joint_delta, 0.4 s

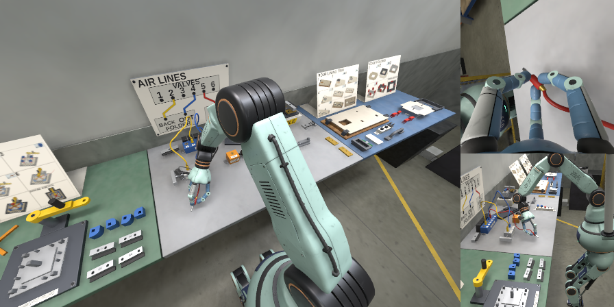R joints -8 37 101 34 65 30, 369 190 902, -45 46 -77, 54 -54 -64, 15, tips 0 -21 147, 12 3 143, -12 4 143. Torso joints 273. Base. Head -25 48. Camera 44 177 1521, 61 -28 -74, -42 -91 0

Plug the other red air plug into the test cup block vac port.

R486432524451474562485t500500500i487499493m513498493 E501500
